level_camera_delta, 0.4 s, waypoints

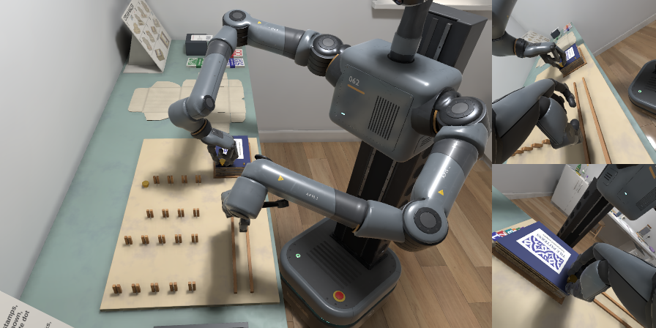R -52 740 884, 0 100 0, 99 0 12, 12, tips 16 32 124, 25 61 125, 6 60 124, -14 43 56. L 8 735 629, 2 100 1, 28 1 -96, 12, tips 17 -26 107, 26 -67 109, 6 -44 74, -13 -40 67. Base. Camera 814, 2 65 76, 100 -3 0

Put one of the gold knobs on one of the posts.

R501500500500600500488t503514496i499492497m500494498r500500500 L500500500t500501500i500500500m500500500r500500500 B500500500
